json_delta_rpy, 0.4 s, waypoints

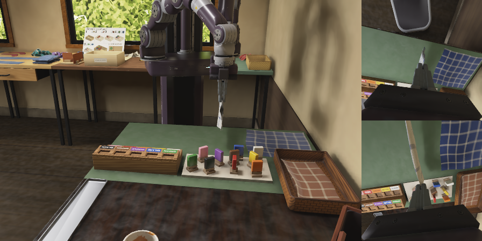R 537 -4 213, 1 0 -100, 32 95 0, 2. L 353 58 213, 0 0 -100, 32 95 0, 2. Base. Camera 1518 -372 525, -91 20 -36, 21 98 0

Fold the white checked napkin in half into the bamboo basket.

{"right": {"position": {"x": -2.3, "y": -1.0, "z": 1.3}, "rotation": {"roll": 0.1, "pitch": -0.2, "yaw": 0.0}, "grip": 0.03}, "left": {"position": {"x": -2.4, "y": -1.1, "z": 0.8}, "rotation": {"roll": 0.1, "pitch": -0.1, "yaw": 0.0}}, "base": {"forward": 27.0, "left": 9.4, "turn_left": 0.0}}
